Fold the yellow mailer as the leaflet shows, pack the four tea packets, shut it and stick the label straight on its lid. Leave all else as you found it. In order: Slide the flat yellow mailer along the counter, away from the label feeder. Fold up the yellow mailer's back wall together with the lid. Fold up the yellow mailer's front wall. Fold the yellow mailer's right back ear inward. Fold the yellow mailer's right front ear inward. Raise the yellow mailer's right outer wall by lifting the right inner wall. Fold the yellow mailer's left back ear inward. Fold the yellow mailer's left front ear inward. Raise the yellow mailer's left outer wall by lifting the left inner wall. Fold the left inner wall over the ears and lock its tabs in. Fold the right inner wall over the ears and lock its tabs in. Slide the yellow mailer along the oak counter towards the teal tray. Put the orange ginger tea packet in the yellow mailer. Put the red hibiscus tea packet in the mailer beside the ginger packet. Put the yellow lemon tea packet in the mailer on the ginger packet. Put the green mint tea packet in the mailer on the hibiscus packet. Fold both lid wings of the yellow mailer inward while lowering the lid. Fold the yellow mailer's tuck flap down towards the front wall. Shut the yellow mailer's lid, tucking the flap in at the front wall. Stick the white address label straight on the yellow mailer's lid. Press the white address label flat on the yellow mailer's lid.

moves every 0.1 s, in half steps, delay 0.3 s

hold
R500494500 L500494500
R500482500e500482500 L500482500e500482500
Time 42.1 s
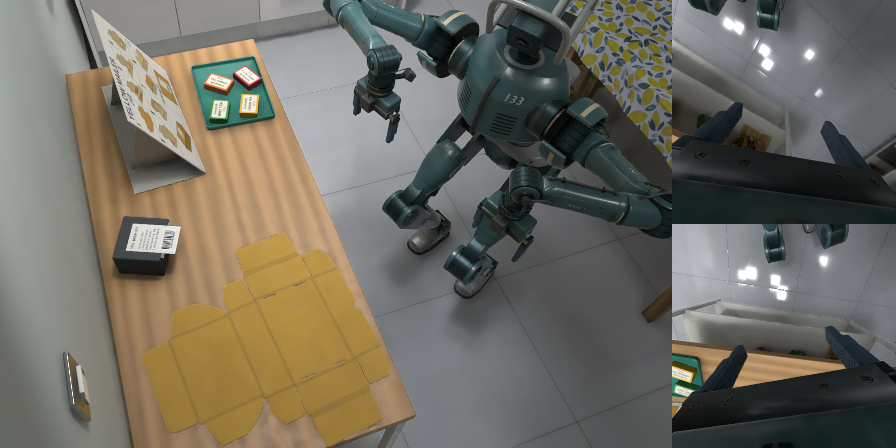C556 R539783524501600501568500426110e516740594 L609789445499600500568500427110e684746439

R500470500e500468500 L500470500e500466500
R500468500e500466500 L500468500e500464500
R500480500e500478500 L500480500e500478500
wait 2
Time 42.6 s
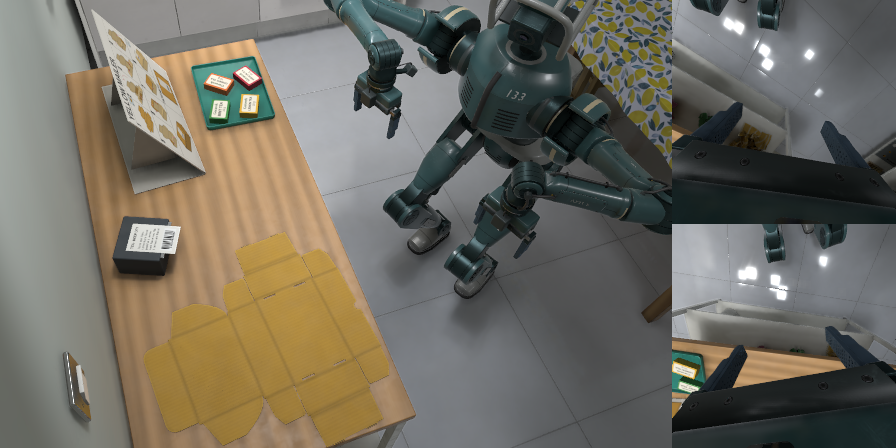C556 R539778524501600500568500426110e516737594 L609785445499600500568500427110e684742440

hold
L500498500
hold
hold
L498502497498500501500
L496504493497500502500
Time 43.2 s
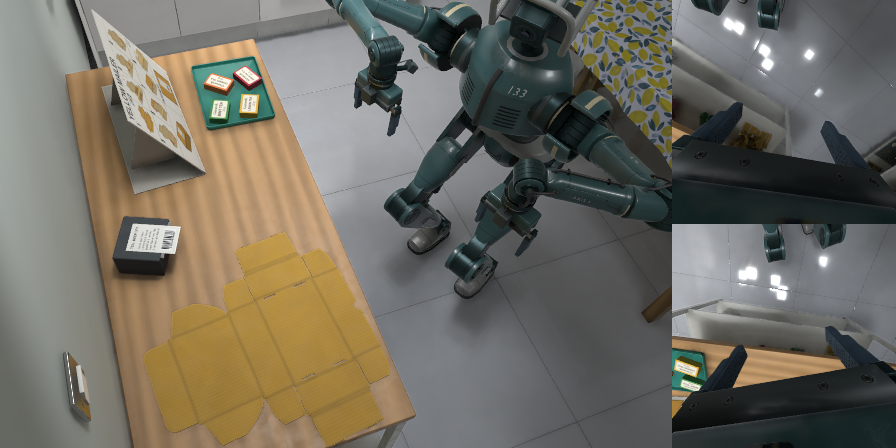C556 R539776524501600501568500426110e516734594 L609783445499600500568500426110e684739440

L491508487495500503500
L487510480493502507500
L483512475489502509500
L483514471485502510500
L478516464482504512500
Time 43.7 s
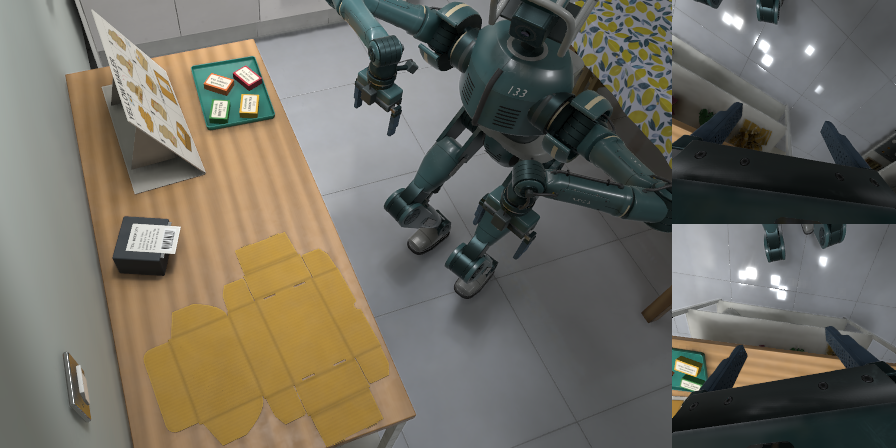C556 R539776524501600501568500426110e516734594 L607784443497600497568500426110e684740439

L475516459481506515500
L472516454477508515500
L471516449475510517500
L470514448472512516500
L466510446469514518500
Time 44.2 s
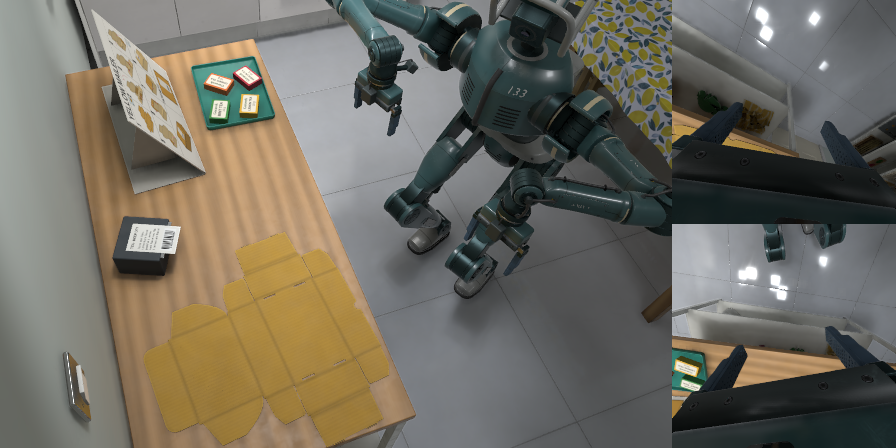C556 R539776524501600501568500426110e516734594 L601788433485597482565496424110e685742439

L465506447466518518500
L464502449463520517500
L463498452461524517500e510510501
L462494458461528517500
L462490465458532516500
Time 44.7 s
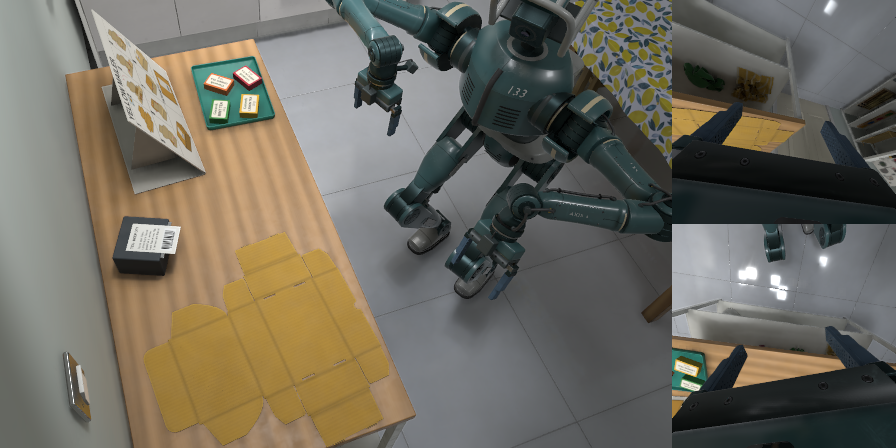C556 R539776524501600501568500426110e516734594 L592791419466584458556482419110e686746438

L462490475456534513500
L461486485453538509500
L461486499451542509500
L463486513450546507500
L452474529439556502500
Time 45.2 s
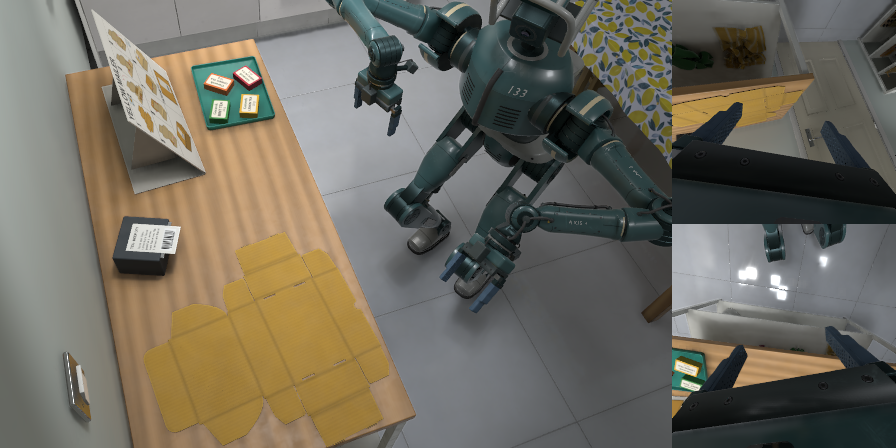C556 R540776524501600501568500426110e516734594 L583789409444561444538458417110e689751438

L437444546418570497500
L430422561402576493500
L436418574390574494500
L448432580389570495500
L459446587384568495500
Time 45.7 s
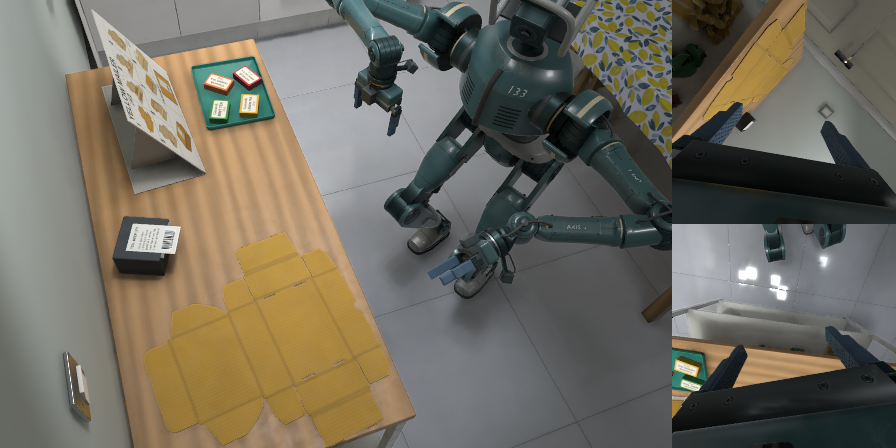C556 R539776524501600501568500426110e516734594 L570782415415528455502417445110e691755438

L474466587384564498500
L485486587382564499500
L497504579383562501500e485500496
L507518568386560501500e486490497
L514530558387562503500
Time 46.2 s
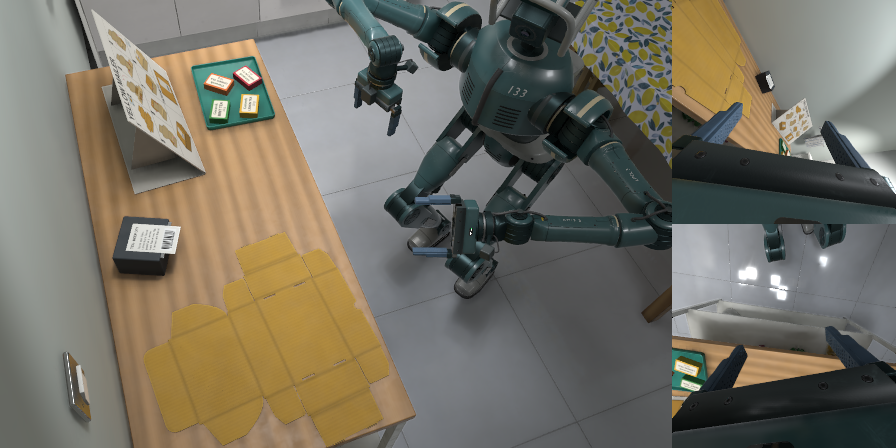C556 R539776524501600501568500426110e516734594 L557765440401509506496422562110e687753437

L522544541393560501500
L528552524396560499500
L532554508402558498500
L537556495407560497500
L540554481415558494500
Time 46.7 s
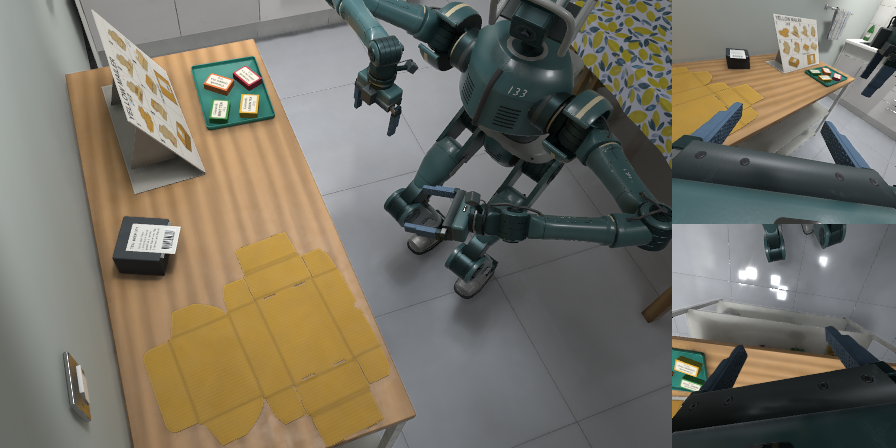C556 R539776524501600501568500426110e516734594 L560773455415535539546513588110e683753436

L539550469421556490500
L538544460427554488500e486500497
L541538453432552485500e486502497
L542530451440548482500e489500498
L541522449446546481500e487496499
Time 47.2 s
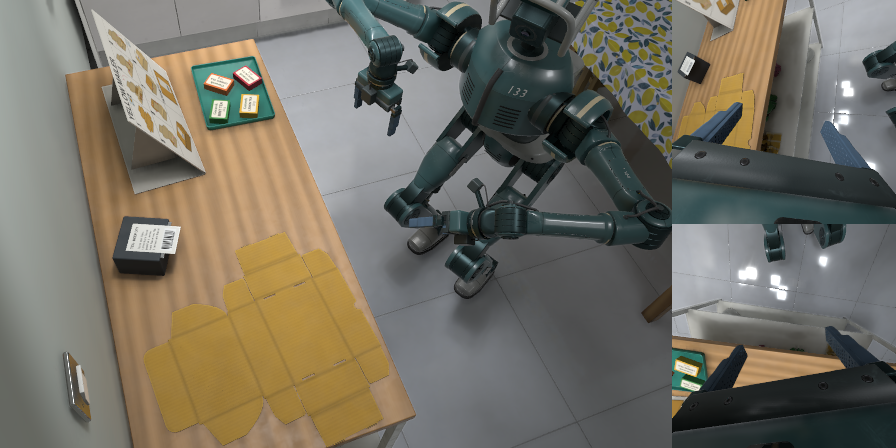C556 R539776524501600501568500426110e516734594 L570788450440572534580558517110e679751436

L539518450453542481500e487496499
L536510450461536481500e490496499
L534506453465532480500e490496499
L532502457470528479500e490496499
L528500462473524482500e492502498
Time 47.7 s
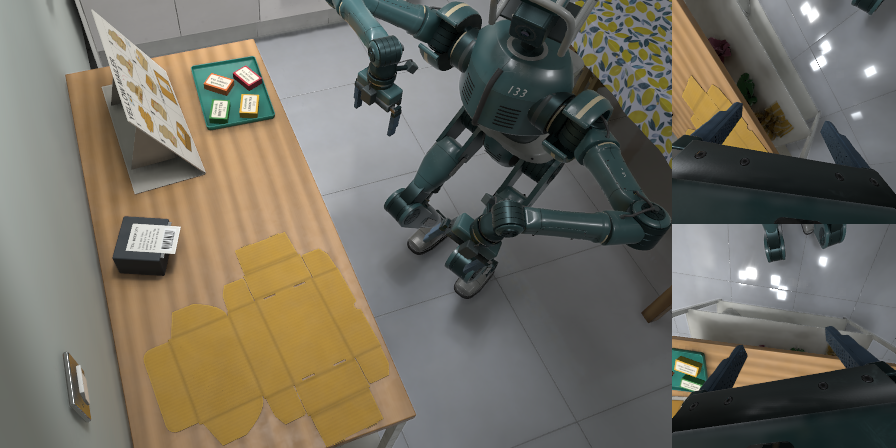C556 R539776524501600501568500426110e516734594 L581794436465593511581537455110e676751435

L524498467477520484500
L521498474483516485500
L517496479488512489500
L512496485492508491500
L508498490494506494500
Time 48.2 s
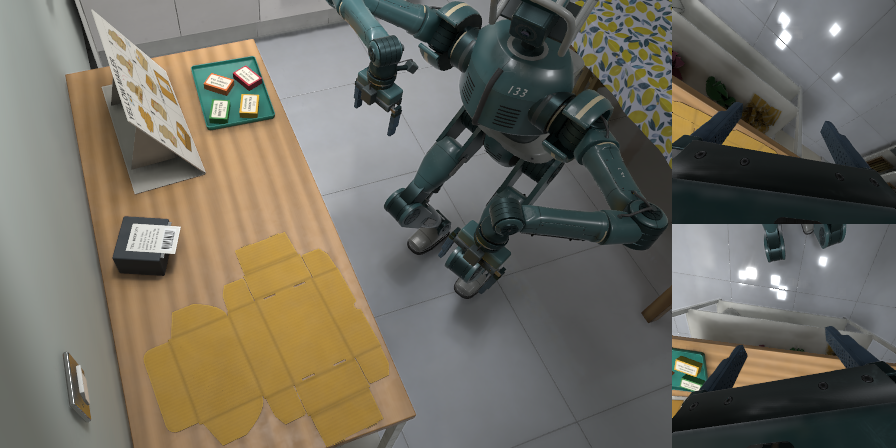C556 R540776524501600501568500426110e516734594 L589795426482598493572508431110e674750435

hold
hold
hold
B501501499
B502504498
B505507495
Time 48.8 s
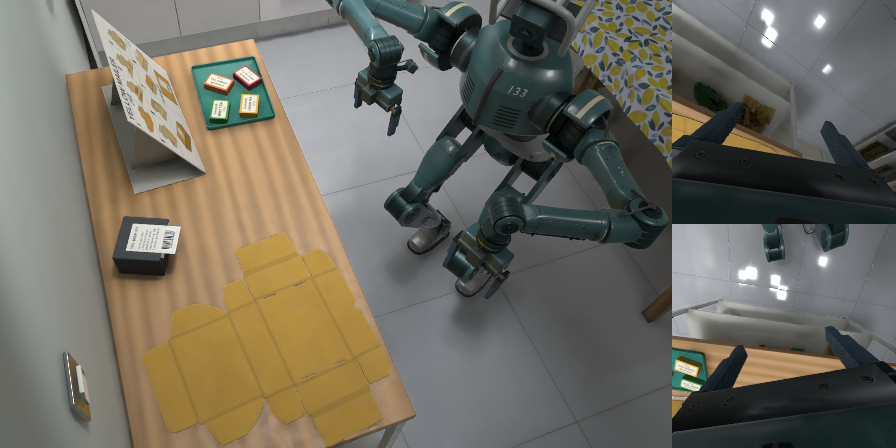C556 R539776524501600501568500426110e516734594 L592794423487598488567500426110e674749435

B508511492
B510515489
B512519487
B515523485
B517526483
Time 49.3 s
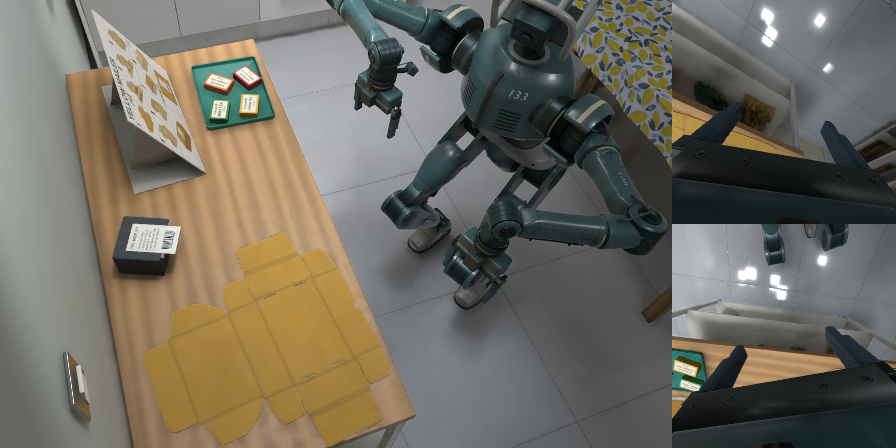C556 R539776522501600500567500425110e517734592 L590794420487598488566500425110e672749431

B519528480
B520530478
B522532478
B523534477
B524536475
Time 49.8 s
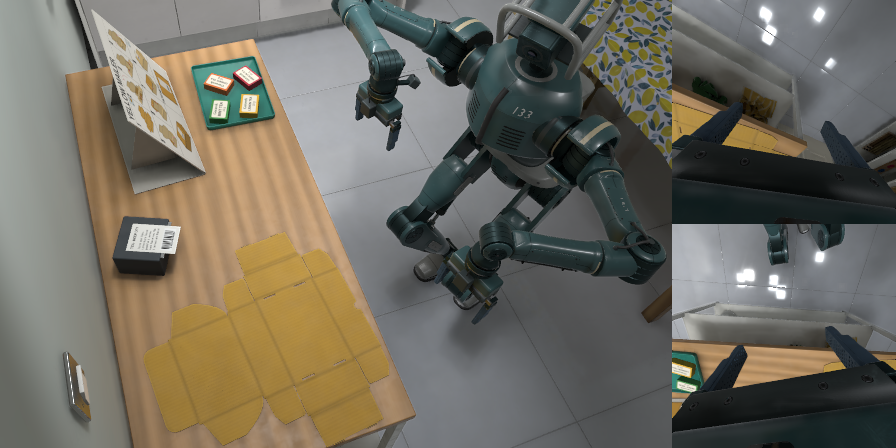C556 R539776511501600500561500421110e521734585 L583794407486598489561500421110e666749414

B525537474
B526537474
B525537474
B525537474
B525536475
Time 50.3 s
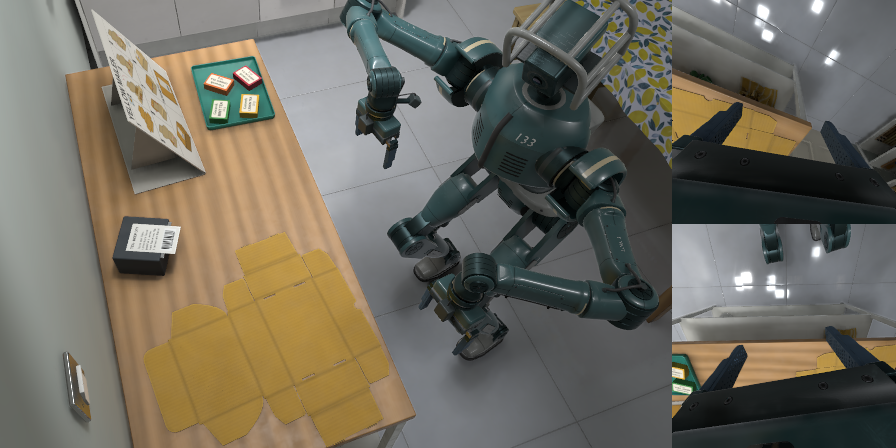C556 R538776497501600500554500416110e527734572 L571794389485598491553500415110e656749389

B524535475
B523534476
B522532478
B520530479
B518527481
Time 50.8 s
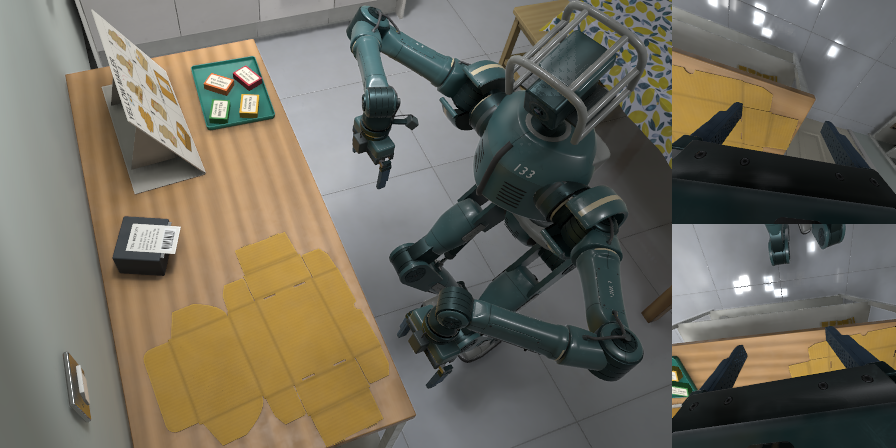C556 R535776483501600500545500411110e531734559 L557794372484598492545500411110e641749364

B516525483
B514522485
B512518487
B510514490
B508511493
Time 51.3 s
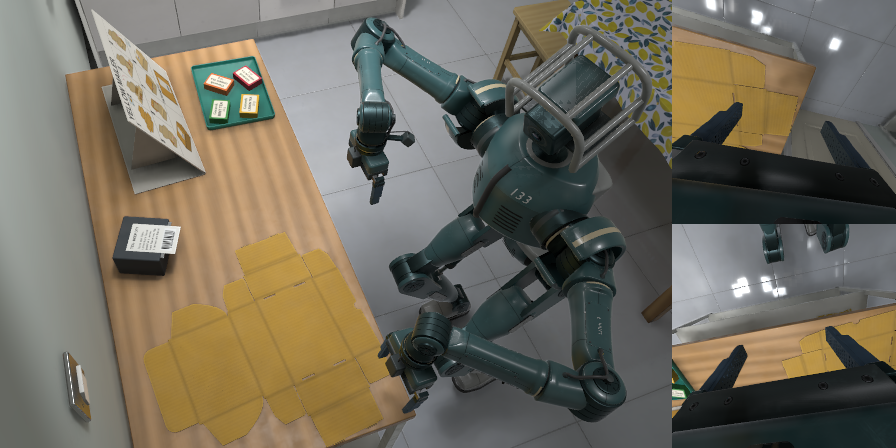C556 R532776473501600500538500408110e534734548 L546794360484598493538500407110e629749345

B505507495
B502503498
hold
hold
hold
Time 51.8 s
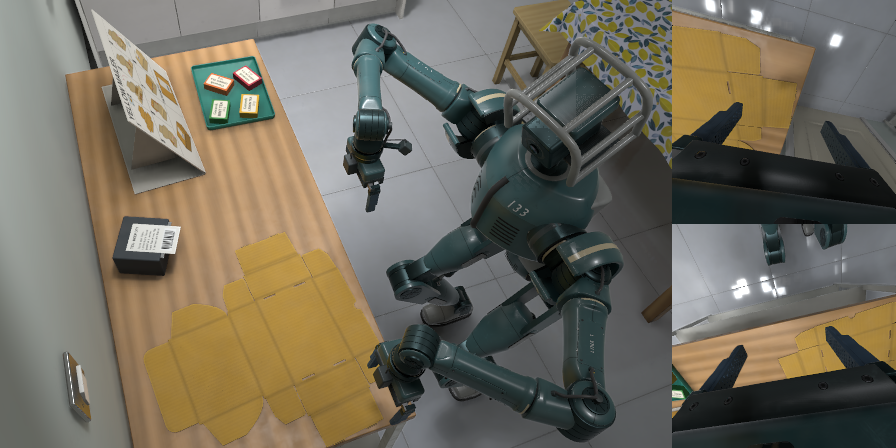C556 R530776468501600500535500406110e534734542 L541794355483598494535500406110e622749336

E499501
E490514
E473539
E455565
E449574
E458561
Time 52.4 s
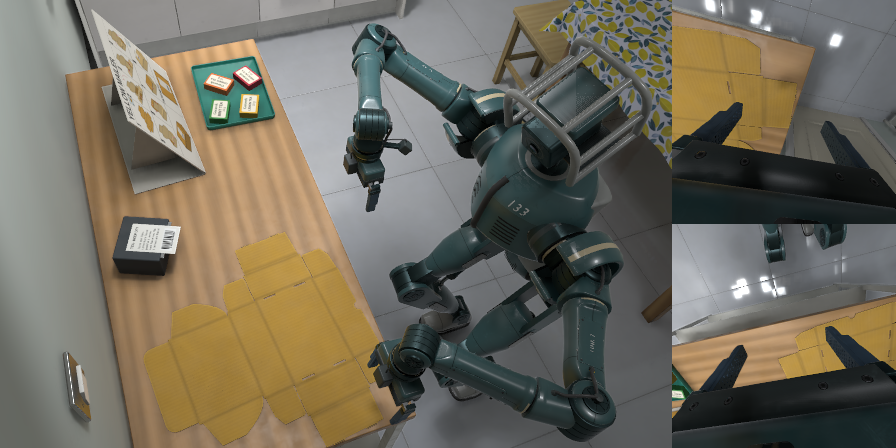C556 R530776468501600500536500407110e534734542 L541794355483598494535500406110e622749336

hold
hold
hold
hold
hold
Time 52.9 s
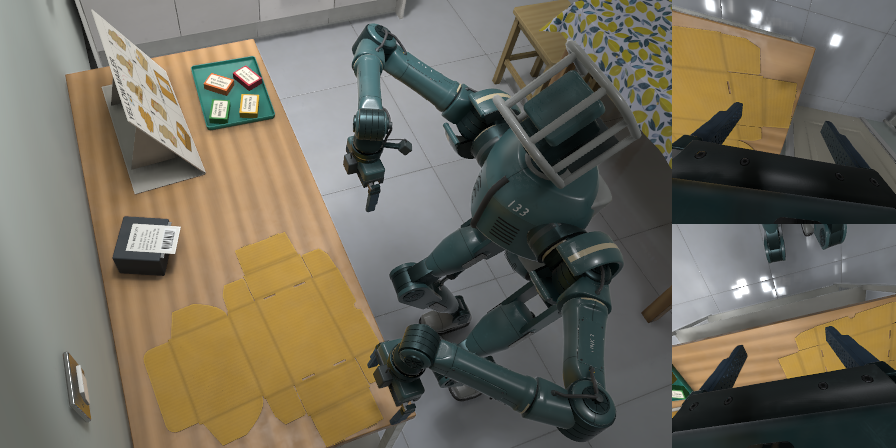C556 R530776468501600500536500407110e534734542 L541794355483598494535500406110e622749336

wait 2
R481510495499500502460 L481510493499498502460
R460522487498502506460 L460522487498496506460
R438534478496502509460 L439538479496496509460
R422542475496502511460 L425544473495494513460
R414546474498502512460 L417548471493492512460
